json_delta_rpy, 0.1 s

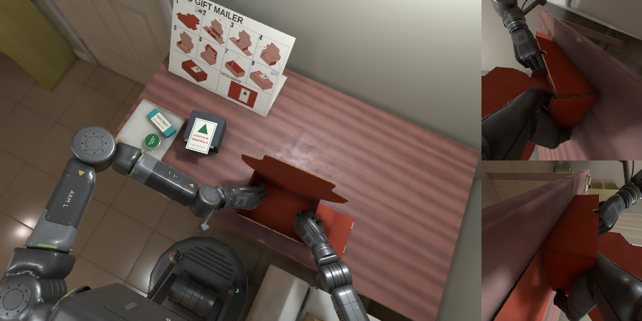R 471 -268 914, 81 -3 -59, 4 100 0, 0, tips 17 36 106, 20 49 106, 7 48 65, -10 43 56, -22 41 51. L 455 -53 919, 61 8 -79, -8 100 4, 29, tips 15 -30 125, 21 -77 126, 4 -71 125, -13 -68 121, -27 -76 110. Base. Camera 273 -99 1870, 26 12 -96, 44 -90 1

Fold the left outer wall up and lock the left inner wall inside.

{"left": {"grip": 0.00, "thumb": {"thumb_x": 1.8, "thumb_y": -15.7, "thumb_z": -7.3}, "index": {"index_x": 0.0, "index_y": 9.0, "index_z": -2.1}, "middle": {"middle_x": 0.5, "middle_y": 4.4, "middle_z": -1.9}}}
